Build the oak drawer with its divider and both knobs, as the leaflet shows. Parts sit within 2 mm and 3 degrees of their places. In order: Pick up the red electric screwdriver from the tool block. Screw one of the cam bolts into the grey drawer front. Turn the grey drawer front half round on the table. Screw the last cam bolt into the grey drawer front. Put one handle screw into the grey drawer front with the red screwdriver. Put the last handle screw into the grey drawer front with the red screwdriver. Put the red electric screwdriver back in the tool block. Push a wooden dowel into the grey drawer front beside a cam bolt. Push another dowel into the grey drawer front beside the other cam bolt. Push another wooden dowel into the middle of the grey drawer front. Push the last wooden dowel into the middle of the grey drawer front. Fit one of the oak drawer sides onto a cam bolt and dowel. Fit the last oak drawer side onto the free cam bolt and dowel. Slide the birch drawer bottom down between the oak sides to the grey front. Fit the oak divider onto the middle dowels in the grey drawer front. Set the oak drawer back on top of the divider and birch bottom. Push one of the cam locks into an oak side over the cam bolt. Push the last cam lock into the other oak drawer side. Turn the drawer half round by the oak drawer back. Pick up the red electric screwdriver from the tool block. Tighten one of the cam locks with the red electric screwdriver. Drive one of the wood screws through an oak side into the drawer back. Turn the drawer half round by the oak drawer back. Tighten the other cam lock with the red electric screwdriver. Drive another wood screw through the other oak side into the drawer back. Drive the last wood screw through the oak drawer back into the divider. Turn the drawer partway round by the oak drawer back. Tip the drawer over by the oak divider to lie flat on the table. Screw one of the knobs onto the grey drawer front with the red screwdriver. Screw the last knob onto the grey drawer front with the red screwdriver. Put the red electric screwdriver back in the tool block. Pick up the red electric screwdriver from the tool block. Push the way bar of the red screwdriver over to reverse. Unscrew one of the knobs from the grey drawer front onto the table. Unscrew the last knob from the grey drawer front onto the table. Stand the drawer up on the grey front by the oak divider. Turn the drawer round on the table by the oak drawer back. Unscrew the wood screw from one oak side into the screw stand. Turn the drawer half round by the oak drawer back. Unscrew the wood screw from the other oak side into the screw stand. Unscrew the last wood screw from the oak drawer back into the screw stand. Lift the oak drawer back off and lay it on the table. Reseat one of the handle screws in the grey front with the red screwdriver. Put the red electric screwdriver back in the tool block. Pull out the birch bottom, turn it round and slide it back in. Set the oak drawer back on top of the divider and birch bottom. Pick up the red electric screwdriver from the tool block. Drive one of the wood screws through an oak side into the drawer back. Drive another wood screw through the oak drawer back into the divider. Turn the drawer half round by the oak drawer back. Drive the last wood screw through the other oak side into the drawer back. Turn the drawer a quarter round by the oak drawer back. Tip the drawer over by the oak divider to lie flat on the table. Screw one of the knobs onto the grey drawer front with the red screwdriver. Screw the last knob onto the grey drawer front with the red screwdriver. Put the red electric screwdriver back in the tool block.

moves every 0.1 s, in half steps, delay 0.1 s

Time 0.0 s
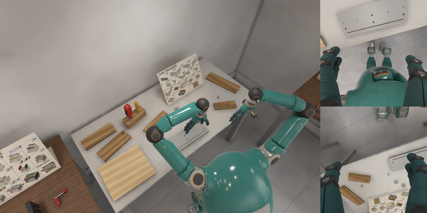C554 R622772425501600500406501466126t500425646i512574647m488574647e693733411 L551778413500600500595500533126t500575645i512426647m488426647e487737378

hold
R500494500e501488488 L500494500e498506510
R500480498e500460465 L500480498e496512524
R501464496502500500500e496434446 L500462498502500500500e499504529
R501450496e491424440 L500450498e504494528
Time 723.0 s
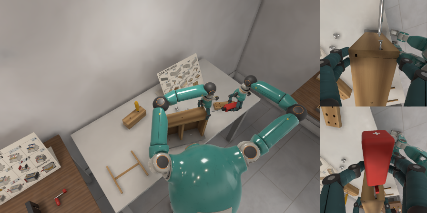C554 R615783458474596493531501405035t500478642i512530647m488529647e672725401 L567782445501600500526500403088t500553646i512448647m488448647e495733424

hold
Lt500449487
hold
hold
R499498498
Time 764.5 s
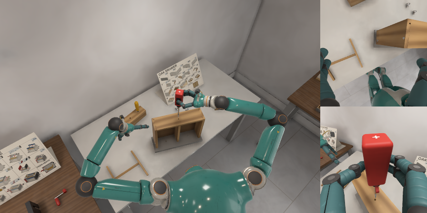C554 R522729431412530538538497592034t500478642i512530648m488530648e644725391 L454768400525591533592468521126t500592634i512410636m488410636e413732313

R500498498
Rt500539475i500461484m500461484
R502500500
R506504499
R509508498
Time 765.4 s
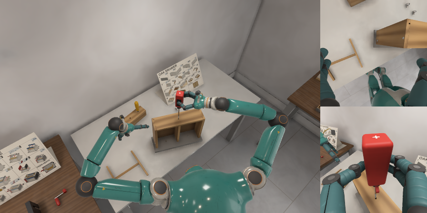C554 R524731430412530538538497592034t500479642i512530648m488530648e646726391 L454767400525591533592468521126t500592634i512410636m488410636e413732312

R500500500
hold
hold
R498500500
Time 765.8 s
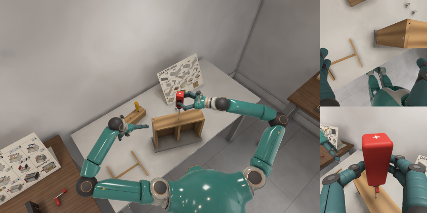C554 R524731430412530537537497593034t500479642i512530648m488530648e646727391 L454767400525591533592468521126t500592634i512410636m488410636e413732312

hold
hold
hold
R500500500
R500504500
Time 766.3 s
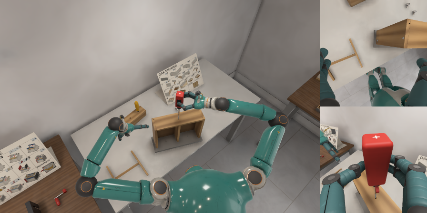C554 R524731430412530537537497593034t500479642i512530648m488530648e646727391 L454767400525591533592468521126t500592634i512410636m488410636e413732312

R500508500
R500510500
R500510500
R500510498
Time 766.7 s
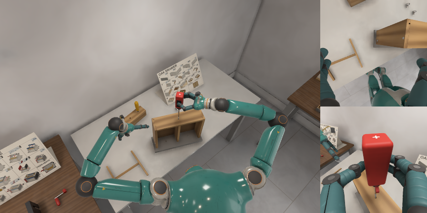C554 R524733431412530537537497593034t500479642i512530648m488530648e646728391 L454767400525591533592468521126t500592634i512410636m488410636e413732313

R500508498
R500510500
R500510500
R500510500
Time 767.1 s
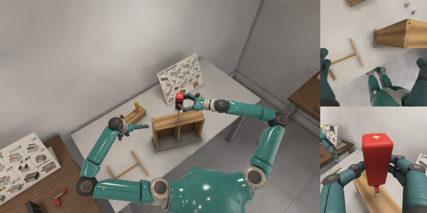C554 R523736431412530537538496593034t500479642i512530648m488530648e646729391 L454767400525591533592468521126t500592634i512410636m488410636e413732312

R500508498
R500508498
R500508498
R500498500
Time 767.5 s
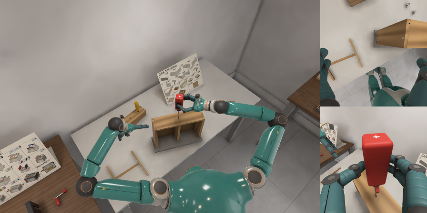C554 R524737430412529537537496593034t500479642i512530648m488530648e647729392 L454767399525591533592468521126t500592634i512410636m488410636e413732312

hold
hold
hold
hold
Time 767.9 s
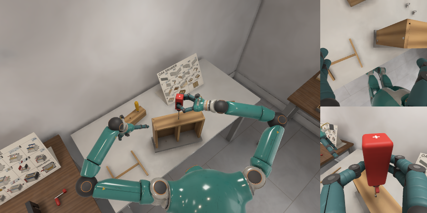C554 R523737431412530537538497593034t500479642i512530648m488530648e647729392 L454768400525591533592468521126t500592634i512410636m488410636e413732313

hold
R500500500
R500504500
R500508500
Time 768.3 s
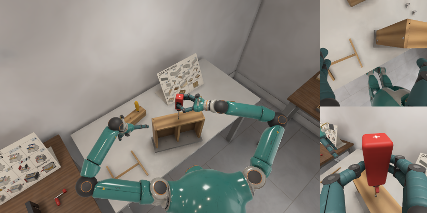C554 R523737431412530537538497593034t500479642i512530648m488530648e647729392 L454767400525591533592468521126t500592634i512410636m488410636e413732313

R502514500
R501520502
R501526502
R500530502
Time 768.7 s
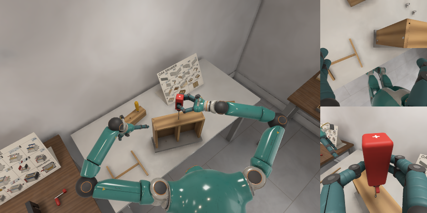C554 R524737430411528537537495593034t500479642i512530648m488530648e647730392 L454767399525591533592468521126t500592634i512410636m488410636e413732312

R501532504t500537480i500459482m500459482
R501534506
R501536506
hold
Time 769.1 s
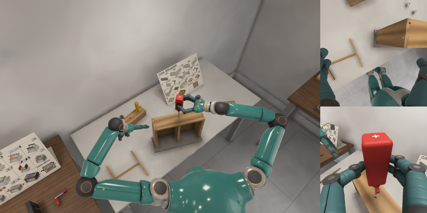C554 R524738430411527537537495593034t500478642i512530648m488530648e647731392 L454768399525591533592468521126t500592634i512410636m488410636e413732313

R501536506
hold
R500536508
hold
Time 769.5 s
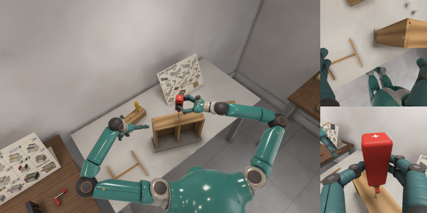C554 R524738430411527537537494593034t500478642i512530648m488530648e647731392 L454768399525591533592468521126t500592634i512410636m488410636e413732313

R501536506
R501536506
hold
hold
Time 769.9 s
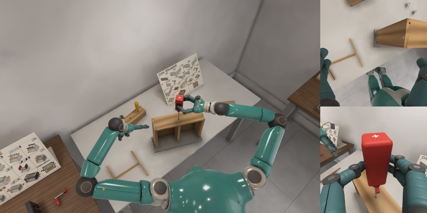C554 R524738430411527537537494593034t500478642i512530648m488530648e647731392 L454768399525591533592468521126t500592634i512410636m488410636e413732313

R500536508
R501536506
R501536506
hold
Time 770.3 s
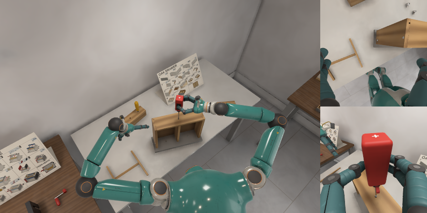C554 R523739429411527537536494593034t500478642i512530648m488530648e647732392 L454767399525591533592468521126t500592634i512410636m488410636e413732313

R500536508
R500538508
hold
hold
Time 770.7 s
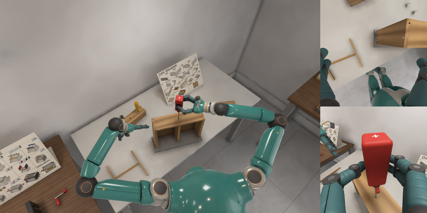C554 R523739430411527537536494593034t500478642i512530648m488530648e647732392 L454767399525591533592468521126t500592634i512410636m488410636e413732313

hold
R503538507
hold
hold
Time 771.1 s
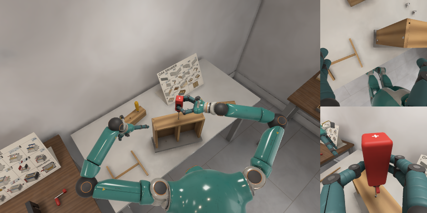C554 R524739429411527536536494593034t500478642i512530648m488530648e648732392 L454767399525591533592468521126t500592634i512410636m488410636e413732313

R500538508
hold
hold
R500538508
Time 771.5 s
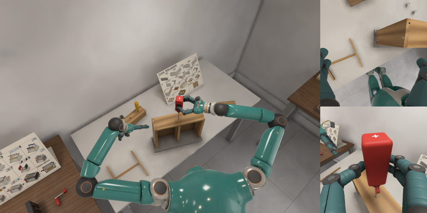C554 R524740429411527536536494593034t500478642i512530648m488530648e648732392 L454767399525591533592468521126t500592634i512410636m488410636e413732313

hold
hold
hold
hold
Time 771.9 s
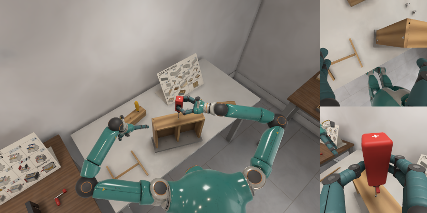C554 R523740429411527536536494593034t500478642i512530648m488530648e648733392 L454767399525591533592468521126t500592634i512410636m488410636e413732313

R502536509
R502536509
R502538509
hold
